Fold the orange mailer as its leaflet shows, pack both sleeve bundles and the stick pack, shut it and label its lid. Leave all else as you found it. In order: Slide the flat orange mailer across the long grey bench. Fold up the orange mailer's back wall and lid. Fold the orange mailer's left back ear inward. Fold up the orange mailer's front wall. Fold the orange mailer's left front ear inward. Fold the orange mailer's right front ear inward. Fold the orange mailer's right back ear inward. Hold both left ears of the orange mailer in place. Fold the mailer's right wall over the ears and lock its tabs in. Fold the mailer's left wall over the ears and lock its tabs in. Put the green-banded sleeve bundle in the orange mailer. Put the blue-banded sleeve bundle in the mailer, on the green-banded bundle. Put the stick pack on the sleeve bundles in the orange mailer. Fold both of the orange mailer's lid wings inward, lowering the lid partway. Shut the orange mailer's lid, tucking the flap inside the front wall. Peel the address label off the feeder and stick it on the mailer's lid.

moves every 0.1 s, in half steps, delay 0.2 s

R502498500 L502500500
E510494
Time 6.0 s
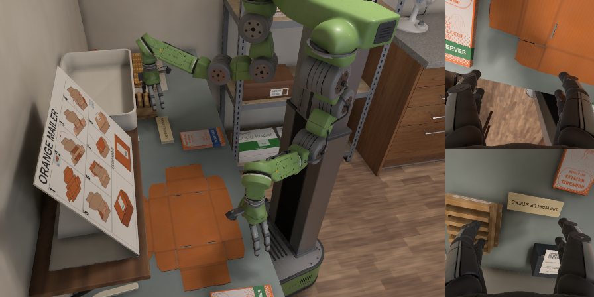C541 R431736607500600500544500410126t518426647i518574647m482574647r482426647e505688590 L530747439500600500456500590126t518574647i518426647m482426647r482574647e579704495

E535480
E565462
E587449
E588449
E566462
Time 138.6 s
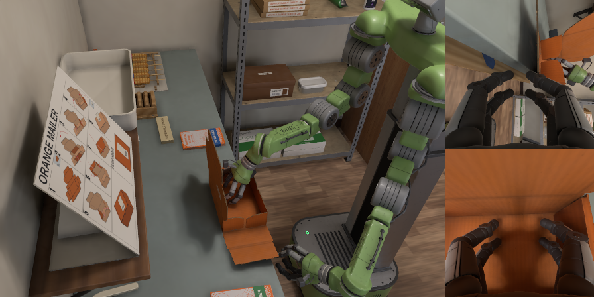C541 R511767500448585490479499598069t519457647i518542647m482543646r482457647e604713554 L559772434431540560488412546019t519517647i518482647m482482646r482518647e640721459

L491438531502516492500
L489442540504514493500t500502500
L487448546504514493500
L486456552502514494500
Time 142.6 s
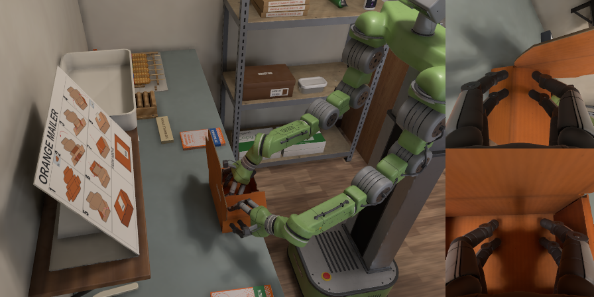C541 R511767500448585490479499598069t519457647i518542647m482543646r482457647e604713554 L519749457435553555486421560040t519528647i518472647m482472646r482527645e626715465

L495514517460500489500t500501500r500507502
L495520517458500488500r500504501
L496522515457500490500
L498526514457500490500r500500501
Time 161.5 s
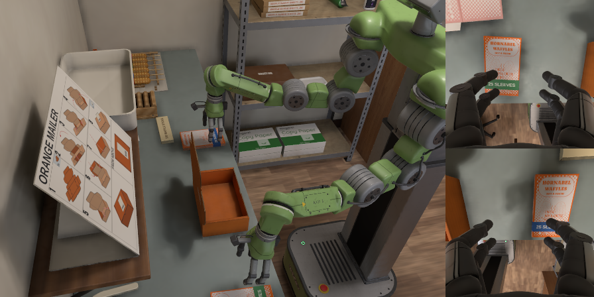C541 R496743563494600498476501597094t519445647i518555647m482555647r482445647e576698564 L527743403480598496483500598080t518548647i518452647m482452647r482548647e606696443

R494498519501502498500t500493500i500507500m500506500r500493500 L498512485500500494500t500507500i500493500m500493500r500507500
R494500519t500499500i500502500m500502500r500498500 L498512485502500494500t500501500i500498500m500498500r500501500
R493498521501500498500t500494500i500506500m500507500r500493500 L498512485502500494500t500506500i500493500m500493500r500507500
R493498523501500496500t500499500i500501500m500502500r500498500 L500512485500502494500t500501500i500499500m500499500r500501500
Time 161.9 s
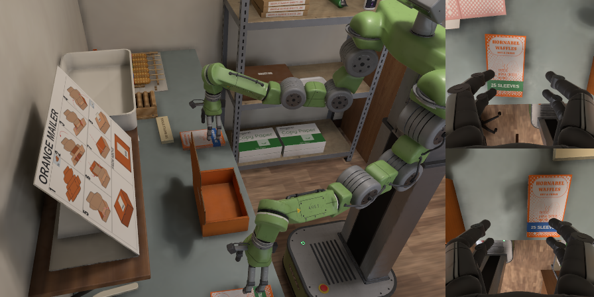C541 R495742566496600499477500597103t519441647i518559647m482559647r482441647e573696565 L526745400484599496483501598089t518553647i518448647m482447647r482553647e603695440

R489496528t500493500i500507500m500507500r500493500 L500512485500502492500t500506500i500494500m500494500r500506500
R488502532501502498500t500498500i500502500m500502500r500499500 L499512483500500492500t500501500i500499500m500499500r500501500
R485514539501502498500t500493500i500507500m500507500r500494500 L499512483502500494500t500506500i500493500m500494500r500507500
R481532546t500499500i500502500m500501500r500499500 L498512485502500494500t500501500i500498500m500499500r500502500
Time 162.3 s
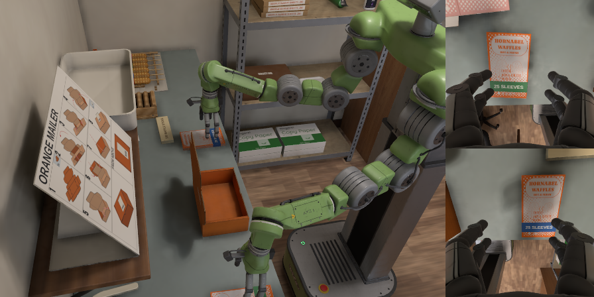C541 R493742571498600499477500597113t519436647i518564647m482564647r482435647e570694567 L526748397489599498484500599098t518557647i518443647m482443647r482557647e599692437

R476554555501500498500t500494500i500507500m500506500r500493500 L498512485500502494500t500507500i500493500m500493500r500507500
R475566559t500494500i500506500m500506500r500493500 L498512485500502494500t500502500i500498500m500498500r500501500
R485548541 L498512485500500494500t500507500i500493500m500493500r500506500
R497518518 L498512485502500494500t500501500i500498500m500498500r500502500
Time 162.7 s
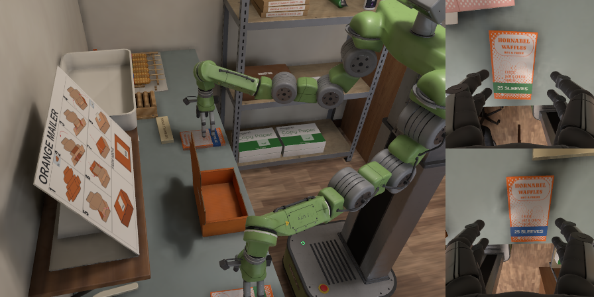C541 R488751581500600500478501598124t519430647i518571647m482570647r482430647e564695572 L525751394494600499484501599108t518562647i518438647m482438647r482562647e595691434

L500512485502500494500t500506500i500494500m500493500r500507500
Re498500499 L503512484502500494500t500508500i500492500m500491500r500509500e478496485
L501506490499500496500
hold
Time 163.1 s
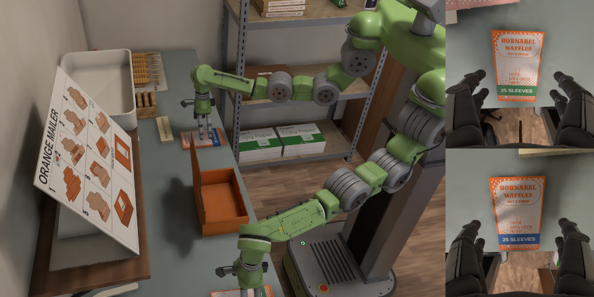C541 R487755585500600500478500598126t519426647i518574647m482574647r482425647e564696573 L525754390499600500484500599123t518570647i518430647m482430647r482570647e591688431

Li500499500
hold
hold
hold
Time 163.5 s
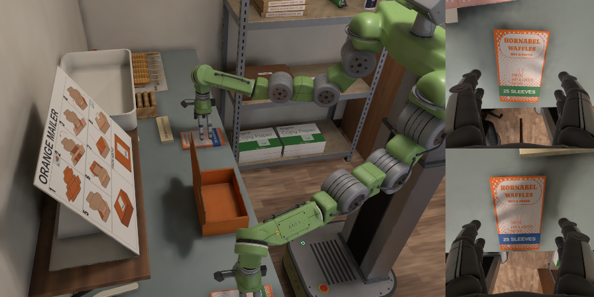C541 R487755585500600500478500598126t519426647i518574647m482574647r482426647e564696573 L525755390500600500484501599126t518574647i518426647m482425647r482574647e590689431

R503498497 L504498499
hold
R503498497 L504498499
Re492518500
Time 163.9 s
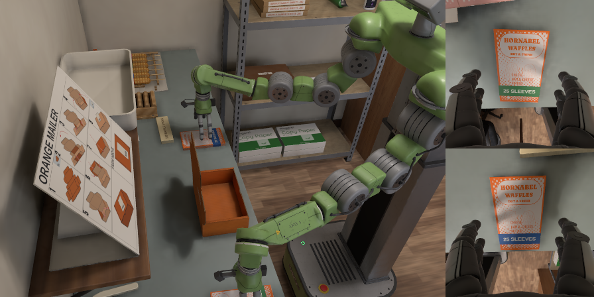C541 R487755584500600500478500598126t519426647i518574647m482574647r482426647e564696573 L525755389500600499484501599126t518574647i518426647m482426647r482574647e591689431

hold
hold
R502522501 L504522501
R499546502 L506546502
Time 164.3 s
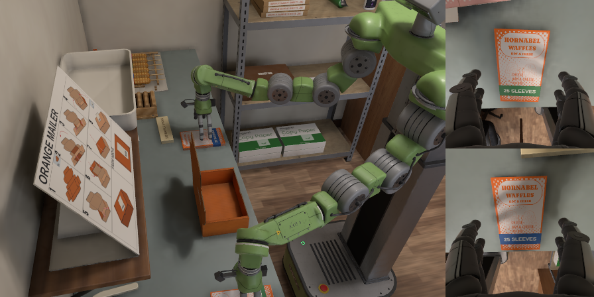C541 R487755584500600500478500598126t519426647i518574647m482574647r482426647e564697573 L525755389500600499484501599126t518574647i518426647m482426647r482574647e591689431

R497560501 L505560504500502500500
R497556501 L503554503
R500546500 L503546503
R502532501 L506532502
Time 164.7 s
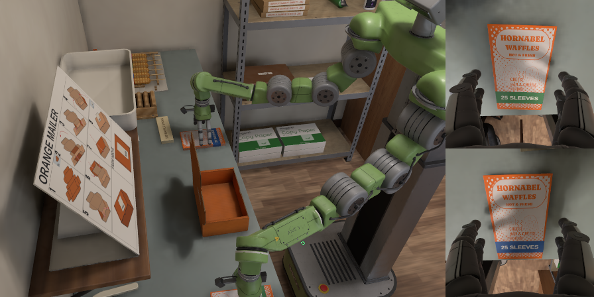C541 R486765584500600500478500598126t519426647i518574647m482574647r482426647e563700573 L525765390501600500485500599126t518574647i518426647m482426647r482574647e590693431

R502514501 L504516501
L504504501
hold
Rt500503500i500497500m500497500r500503500 Lt500497500i500503500m500503500r500497500
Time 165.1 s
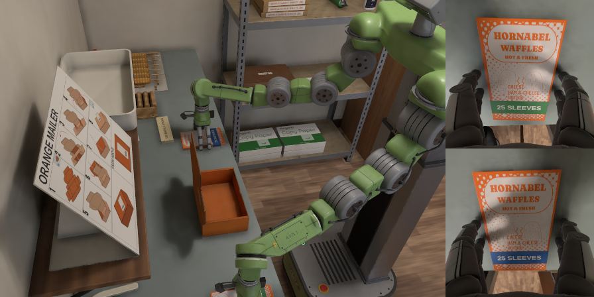C541 R486770584500600500478500598126t519426647i518574647m482574647r482426647e563702573 L526770390500600499485501599126t518574647i518426647m482426647r482574647e591695431

Rt500505500i500495500m500495500r500505500 Lt500495500i500505500m500505500r500495500
Rr500505499
Rt500504499i500497499m500496499r500503499 Lt500496499i500503499m500503499r500497499
Ri500497499m500496499r500503499 Li500504499m500503499r500496499
Rt500503500i500496500m500496500r500504500 Lt500497500i500504500m500504500r500496500
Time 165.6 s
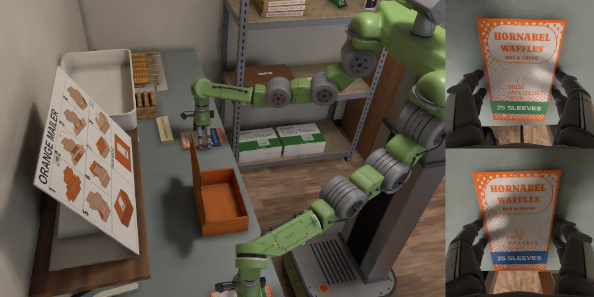C541 R486770584500600500478500598121t519431647i518569647m482568647r482432647e563702573 L525770390500600499485501599121t518568647i518432647m482431647r482569647e591695431

Rt500503500i500495500m500495500r500505500 Lt500497500i500505500m500505500r500495500
Rt500504500i500495500m500495500r500505500 Lt500496500i500505500m500505500r500495500
Ri500496500m500495500r500505500 Lt500497500i500505500m500505500r500495500
Rt500499500i500499500m500498500r500501500 Lt500501500i500501500m500501500r500499500
Rt500503502i500494502m500493502r500507502 Lt500497502i500507502m500507502r500493502
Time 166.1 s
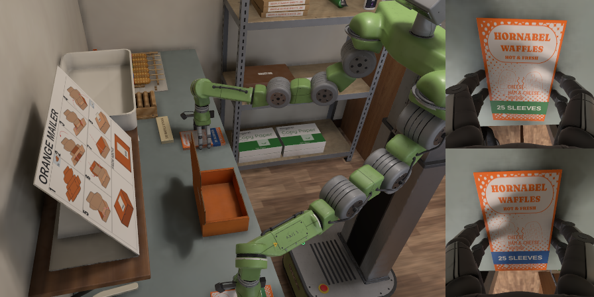C541 R486770584500600500478500598112t519435646i518563646m482563646r482436646e563702573 L525770390500600499485501599112t518564646i518437646m482437646r482564646e591695431

Rt500507502i500488502m500487502r500513502 Lt500493502i500513502m500512502r500487502
Rt500510502i500484503m500484503r500517503 Lt500490502i500516503m500516503r500483503
Ri500485502 Li500515502m500515502
hold
Rm500485502
hold
R502492501 L504492501
R502456501e498492499 L504452501
R502416501e496484499 L502410501e501472503
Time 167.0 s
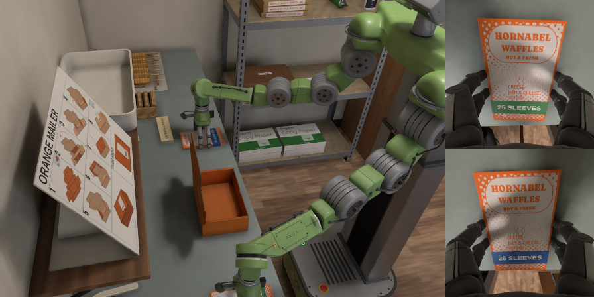C541 R486770584500600500478500598109t519437647i518561647m482561647r482437647e563702573 L526770390500600499485501599108t518563647i518439647m482438647r482563647e591695431

R502388501500500500500e496484501 L501382503e499458502
R509390499500496500500 L506388514502504501500
R525402487500476500500 L508414549502518501500
R546422473499452502500 L508448588501534498500
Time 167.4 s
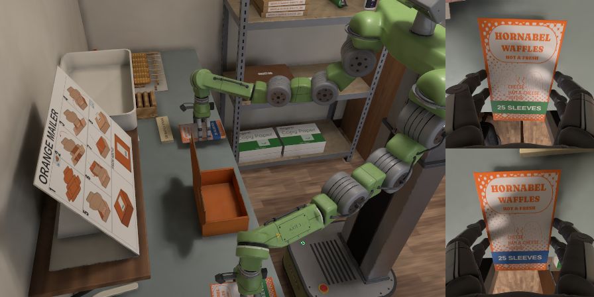C541 R486754584499600500478500598109t519437647i518561647m482561647r482437647e563699573 L526753390500600499485501599108t518563647i518439647m482438647r482563647e592688432

R564448463499434502500 L508476614501542498500
R571464460501426504500 L507482618501546498500
R572478458501422503500 L505490619501550498500
R573484456503422503500 L496494618501556498500e508518553
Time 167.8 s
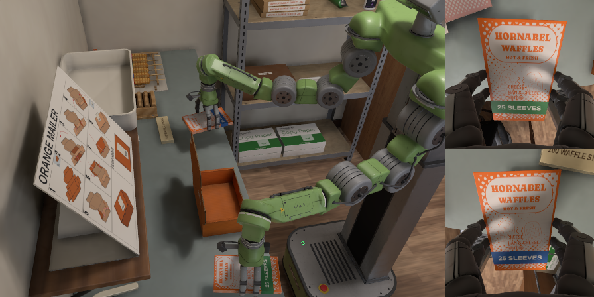C541 R495740579497600499446499584109t519437647i518561647m482561647r482437647e572701570 L527743407499600499508501600108t518563647i518439647m482438647r482563647e597689443

R572488458503422503500 L490498618503564499500
R573490456503422505500 L485500615503574499500
R572490458503422503500 L482498612502580501500
R573494456503422503500 L480500611502580501500
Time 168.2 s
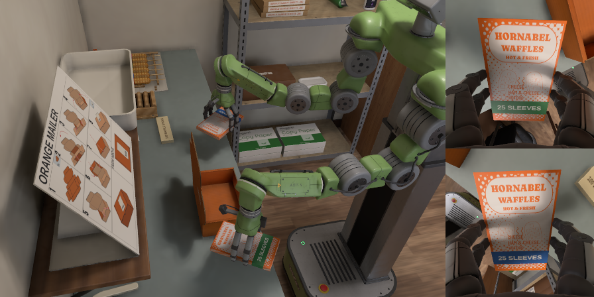C541 R509737570493600499411494544109t519437647i518561647m482561647r482437647e586706566 L525742431500600499547501588108t518563647i518439647m482438647r482563647e599693454

R573496456505422504500 L475500612502572501500
R568498458505428504500 L471500611500564500500
R544498474503452503500e549482492 L472502611500550500500e469504545
Re523478499 L469500612502538501500
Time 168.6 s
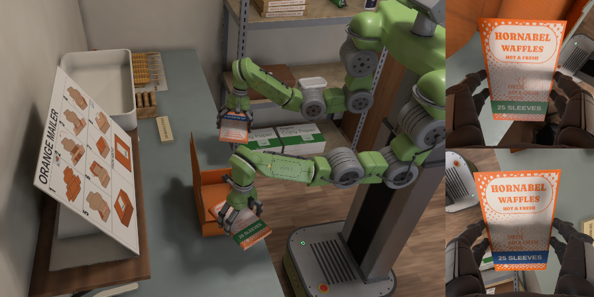C541 R523736561490599498401490492109t519437647i518561647m482561647r482437647e600709563 L520742454500600500586501551108t518563647i518439647m482438647r482563647e596694463

L467502611502528501500
R502500501 L464506606502524501500
L460520588500518500500
L459530563499512502500
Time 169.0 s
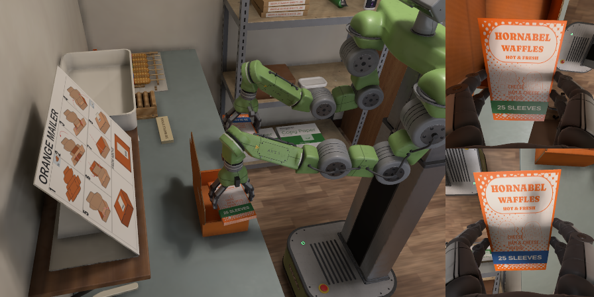C541 R527736559489599497403489477109t519437647i518561647m482561647r482437647e603706563 L514743476500600500596500527108t518563647i518439647m482438647r482563647e589692472

L473526533
hold
hold
hold
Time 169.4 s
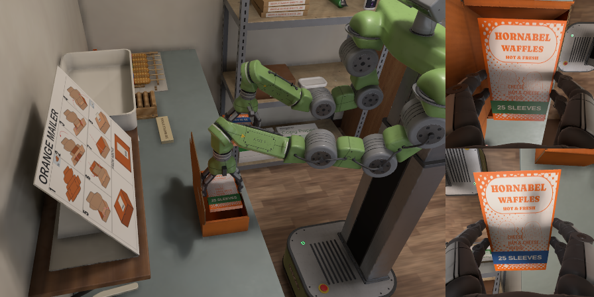C541 R526736559490599497403489477109t519437647i518561647m482561647r482437647e603706563 L506748488500600499598500519108t518563647i518439647m482438647r482563647e583691477

L503498497502500501500
R503498499 L501502498
L498520499
L497540497
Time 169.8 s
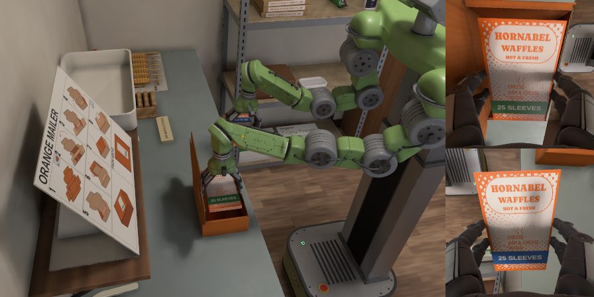C541 R527736559490599497403489477109t519437647i518561647m482561647r482437647e603706563 L506749488500600500598500520108t518563647i518439647m482438647r482563647e583691477

L499552497
L501554498
L503554499
L504552499
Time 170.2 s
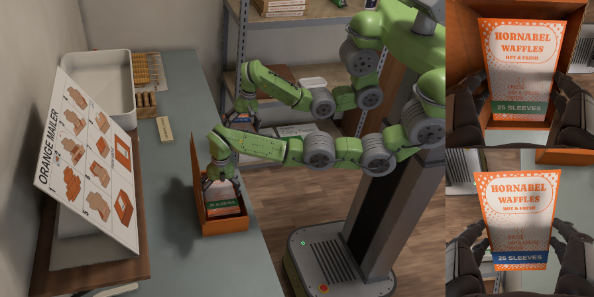C541 R527736559490599497403489477109t519437647i518561647m482561647r482437647e603706563 L505759487500600500598500520108t518563647i518439647m482438647r482563647e582694477

L504542499
L503532499t500494501i500511502m500511502r500488502
L503516499t500498501i500504501m500504501r500496501
Lt500501500i500499500m500499500r500501500
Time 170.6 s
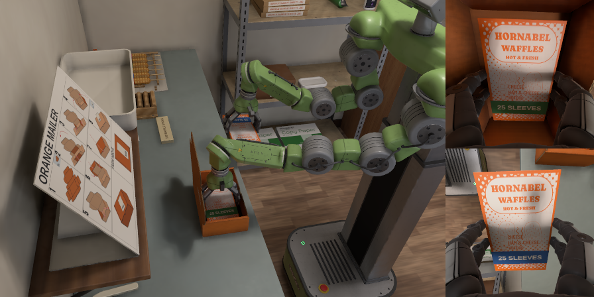C541 R527736559490599497403489477109t519437647i518561647m482561647r482437647e603706563 L506767487500600500598500520108t518563647i518439647m482438647r482563647e582697477

Lt500501500i500499500m500499500r500501500
Lt500502500i500498500m500498500r500502500
Lt500502500i500498500m500498500r500502500
Lt500502500
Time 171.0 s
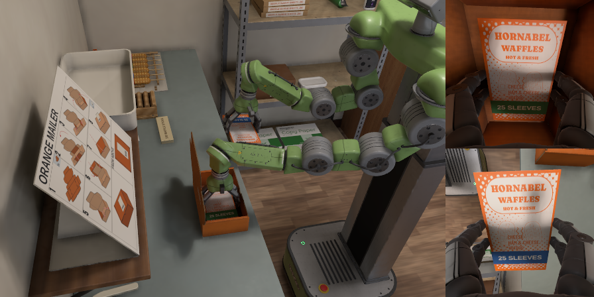C541 R527736559490599497403489477109t519437647i518561647m482561647r482437647e603706563 L506769487500600500598500520114t518566647i518436647m482435647r482566647e582698477

hold
hold
L503498499
hold
hold
Li500499500m500499500
hold
Li500499500m500499500
L501498498i500499500
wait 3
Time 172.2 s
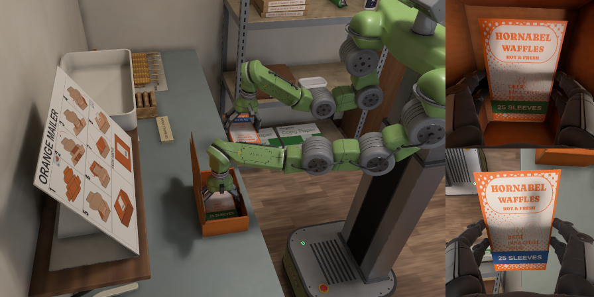C541 R527736559490599497403489477109t519437647i518561647m482561647r482437647e603706563 L505769487500600500598500520118t518567647i518433647m482433647r482567647e582698477

L504452499
L504404499e501478498
L508376500
L523384499500502500500t500499500i500501500r500499500
L553406492500514500500t500495501i500507502m500506502r500493502
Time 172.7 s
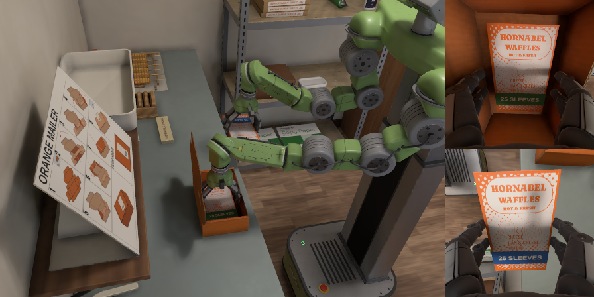C541 R527736559490599497403489477109t519437647i518561647m482561647r482437647e603706563 L505757487499600500598501520118t518567647i518433647m482433647r482566647e583694476

L578432478498532499500t500498500i500501500m500501500r500498500
L587460462498554499500t500498500i500503501m500503501r500497501
L580474452498574499500t500496500i500507501m500507501r500493501
L568488444498584499500t500498499i500501499m500501499r500500499
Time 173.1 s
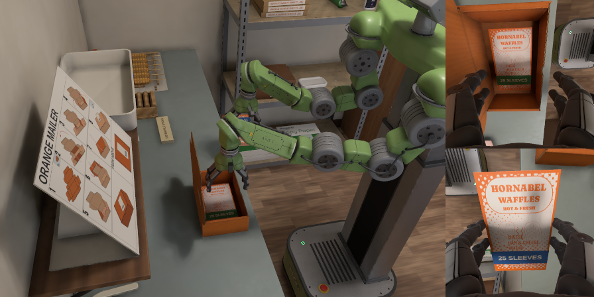C541 R527736559490599497403490477109t519437647i518561647m482561647r482437647e603706563 L516740485498600500600502505112t518564648i518436648m482436648r482563648e594695474

R496500492 L557492445498586499500t500499500i500502500m500502500r500497500
R473506464501500496500 L551494445496584499500t500501499i500497498m500497498r500503498
R448512431502502494500 L548494446496586499500t500499500i500500499m500500499r500499500
R436516409502502492500 L545496445496586499500t500495501i500507501m500507501r500493501
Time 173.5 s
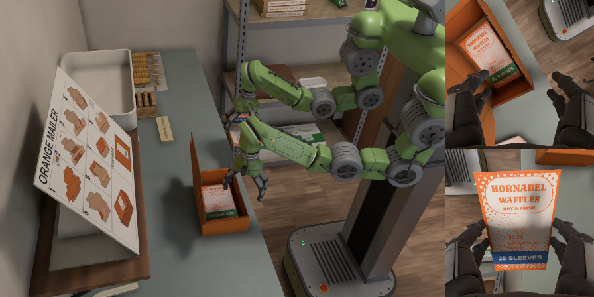C541 R526736558490599497403490477109t519437647i518561647m482561647r482437647e601706562 L529737475496600500587503450107t518562647i518439648m482439648r482560647e605700469

R439516399502502494500e433472460 L543498444496586501500t500495500i500503500m500503500r500497500
R450514394501502496500 L541498444496584501500t500498500i500502500
R458512393501502496500 L540498446494584500500t500495500i500506500m500506500r500495500
R467512391 L540496446494584500500t500498499i500502499m500502499r500499499
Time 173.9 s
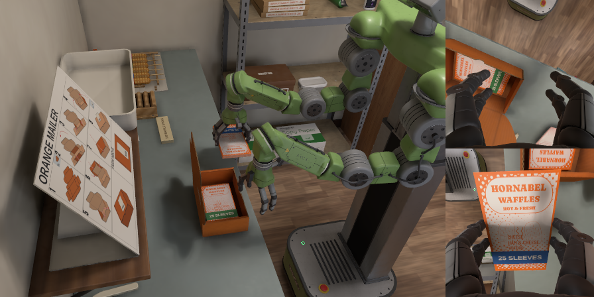C541 R514740540496600499402496479109t519437647i518561647m482561647r482437647e587700554 L537736464495600500543502410099t518558647i518443647m482442647r482556648e613704466

R477510388499502497500 L538498447494584500500t500497499i500503499m500503499r500497499
R494508387 L536498446494582500500t500501500r500500499
R508502383 L534498446493584502500t500496500i500507500m500507500r500493500
R518502384500500500500e488490444 L534498446493584502500t500499500i500502500m500502500r500498500
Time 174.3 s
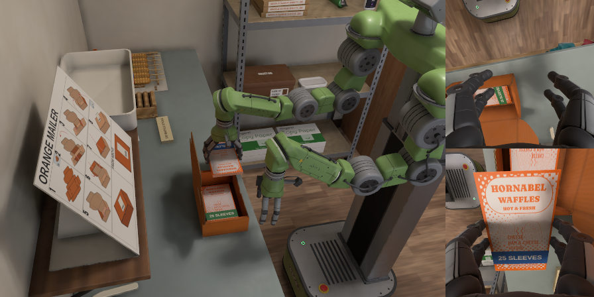C541 R507743518500600500402500480109t519437647i518561647m482561647r482437647e578696543 L545736452494600499486498401092t518555646i518446647m482446647r482554647e619706462

R518504388 L534498446491584501500t500495500i500503500m500503500r500497500e522498490
R498518407 L531498447492584500500t500498500i500504500m500504500r500496500e522492490
R477528428e482490471 L528498450492580500500t500494500i500510500m500510500r500490500e518496491
R479526460e473492473 L520500469494552500500t500501500i500501500m500501500r500499500e506500494
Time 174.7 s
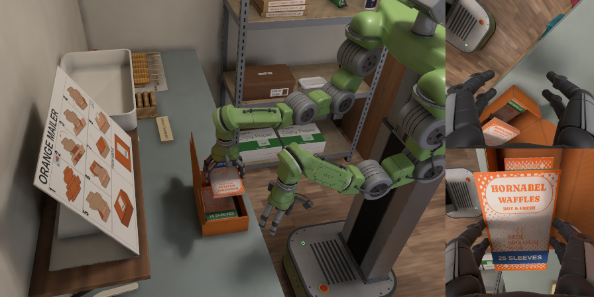C541 R510744495500600501402500480109t519437647i518561647m482561647r482437647e575693532 L551736441492600499433493426086t518552647i518450646m482449646r482550647e624706460

R490510486e487496489 Lt500499500i500497500m500497500r500503500
Re496500499 Lt500501500m500495500
L503498505500500500500
hold
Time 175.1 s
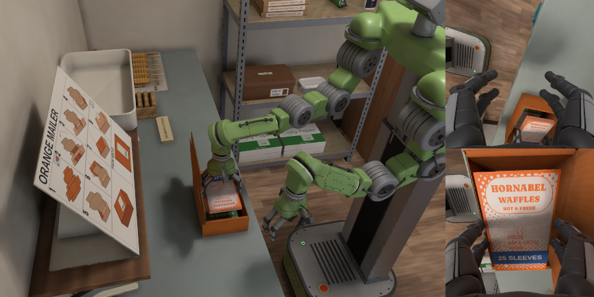C541 R506749487500600501402500480109t519437647i518561647m482561647r482437647e571692528 L554736435491600498414491450082t518550647i518452647m482452647r482548647e626706459

hold
hold
hold
R501498503 L501500503
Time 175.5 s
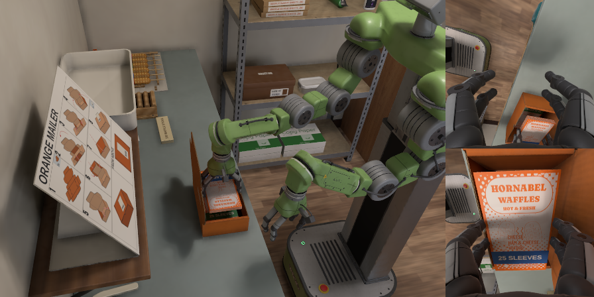C541 R506749487500600500402500480109t519437647i518561647m482561647r482437647e572692528 L554736435491600498414491450083t518550647i518451646m482451647r482549647e626706459

R501498504 L501500504
hold
hold
hold
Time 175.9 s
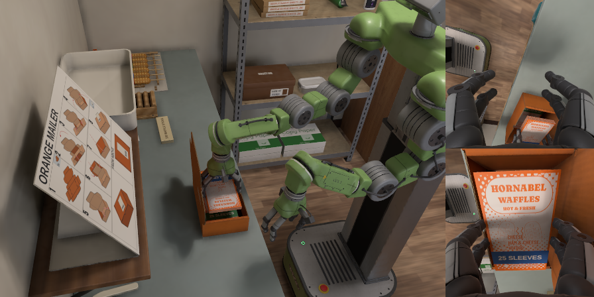C541 R506749487500600500402500480109t519437647i518561647m482561647r482437647e571692529 L554736436491600498414492450083t518550647i518451646m482451647r482549647e626706459

R500524500 L513498479496534501500t500498500i500501500m500501500r500499500
R498550499e496508499 L523498461494560500500e507506492
R497566501 L518498468494550500500e507502492
R499560502 L508498488i500501500m500501500r500499500
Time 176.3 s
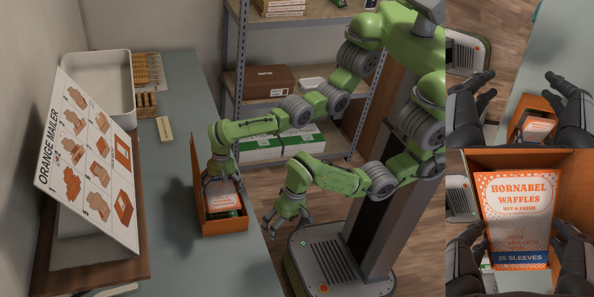C541 R506752487500600500402500480109t519437647i518561647m482561647r482437647e571693528 L555736433491600498408490463082t518549647i518451646m482451647r482549647e627707458

R501552503
R501534503t500506501i500489501m500489501r500513502
R501518503t500502501i500496501m500496501r500504501 L503498503
Rt500499500i500501500m500501500r500499500
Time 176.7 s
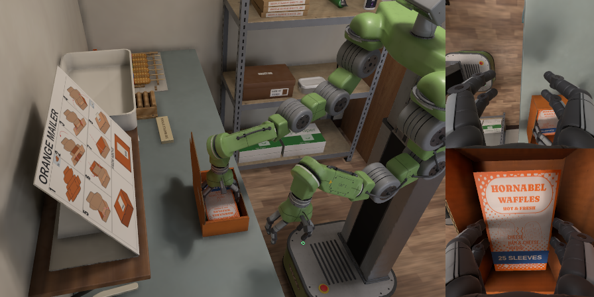C541 R505764487500600500402500480109t519437647i518561647m482561647r482437647e571697528 L557736430490600497403490477081t518548647i518452646m482451646r482549647e627707458

Rt500499500i500501500m500501500r500499500
Rt500499500i500502500m500502500r500498500
Rt500498500i500502500m500502500r500498500
Rt500498500
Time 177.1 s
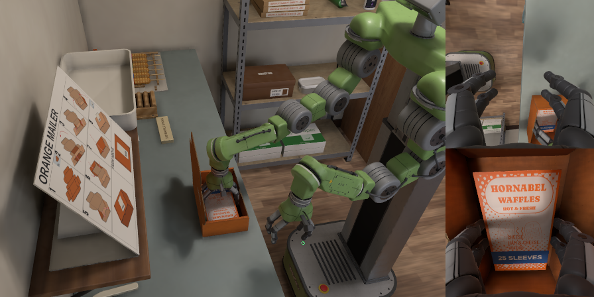C541 R505766487500600500402500480114t519434647i518564647m482564647r482434647e571697528 L557736430490600497403490477081t518548647i518452646m482452646r482548647e627707458

Rm500501500
Ri500501500m500501500
Ri500501500m500501500
Ri500501500m500501500
Ri500501500m500501500
hold
R502492501
R502454501e498492499 Le498498499
R504412501
R513390504
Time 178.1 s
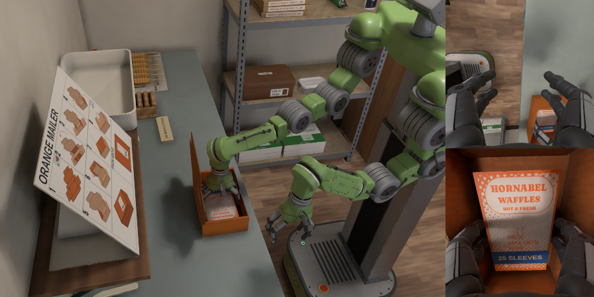C541 R505765487500600500402500480118t519433647i518567647m482566647r482433647e571697528 L557736430490600497403490477081t518548647i518452646m482452646r482548647e627707458

R528392511
R550418535
R565446560500500500500
R565470586500500500500
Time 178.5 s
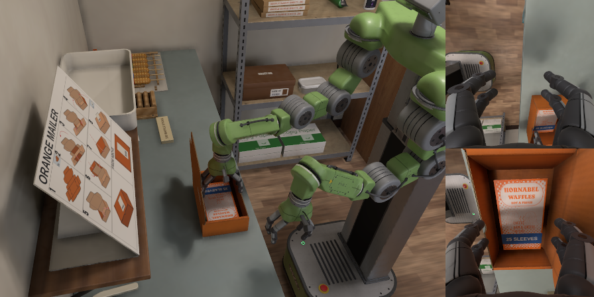C541 R508744488499600500402499480118t519433647i518567647m482567647r482433647e575692531 L557736430491600497403490477081t518548647i518452646m482452646r482548647e627707458

R552478600499500502500e559524560 Le498498499
R541486609499502502500e556524562
R534490613501502503500e552520560
R529494614501500503500e548518555
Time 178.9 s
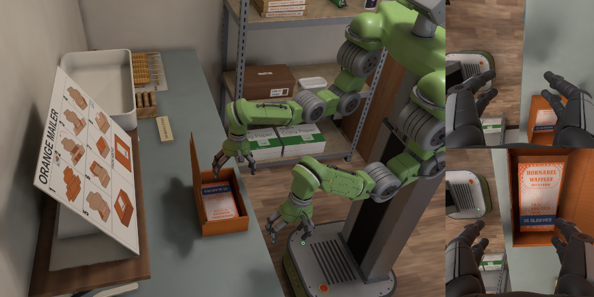C541 R520738505497600498402496480118t519433647i518567647m482567647r482433647e589697543 L557736430491600497403490477081t518548647i518452646m482452646r482548647e627707458

R525496615501500504500
R523496614501500504500
R520496615501500504500
R518498615501500504500
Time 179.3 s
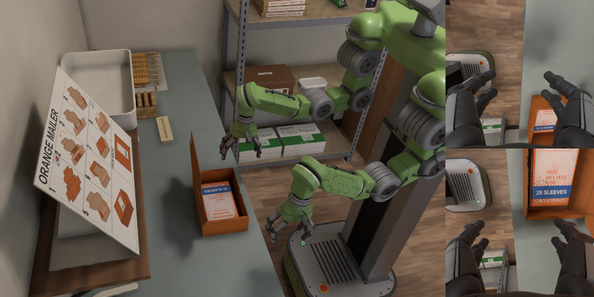C541 R525737528493600498402493480118t519433647i518567647m482567647r482433647e599701554 L557736430491600497403490477081t518548647i518452646m482452646r482548647e627707458

R516500608
R511500571499500502500
R506500529
hold
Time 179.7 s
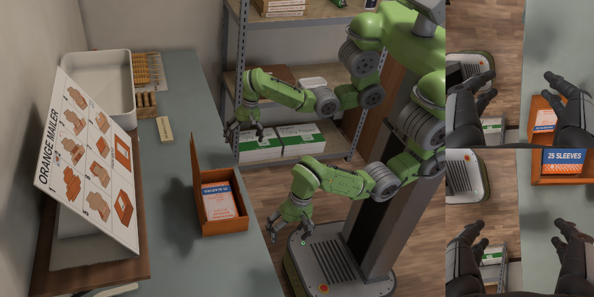C541 R528736550490599497402490480118t519433647i518567647m482567647r482433647e606703561 L557736430490600497403490477081t518548647i518452646m482452646r482548647e627707458

hold
hold
L502498501 B504494500
B510483499
